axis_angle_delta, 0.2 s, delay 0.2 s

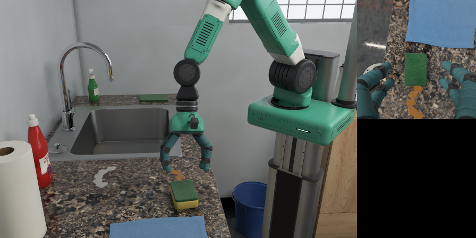R 541 -62 1017, 26 20 -94, 82 -57 10, 89, tips 18 -53 147, 18 52 147, -18 52 147, -18 -52 147. Camera 1153 463 1489, -69 -62 -38, -67 74 0

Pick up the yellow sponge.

position: 0.3 -0.9 -1.3; rotation: 0.18 0.08 -0.98 10.2; thumb: 0.0 0.0 0.0; index: 0.0 0.0 0.0; middle: 0.0 0.0 0.0; ring: 0.0 0.0 0.0
